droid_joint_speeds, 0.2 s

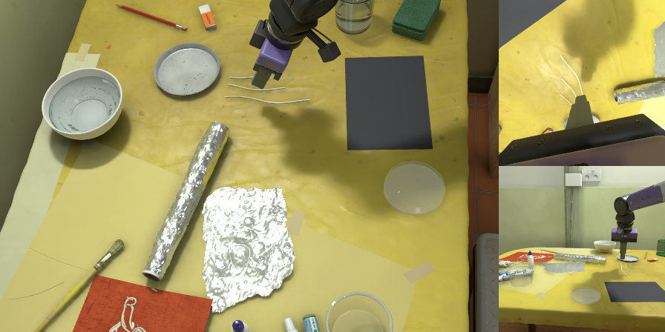R joints -61 82 -99 61 -109 63 -133, 333 742 806, 6 36 -93, -99 16 0, 0. Torso joints 358. Camera -418 543 1789, 49 17 -85, 15 -98 -10

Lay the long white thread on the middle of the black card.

[-0.30, -0.12, 0.09, -0.71, 0.37, 0.13, -0.60, 0.84, 0.000]
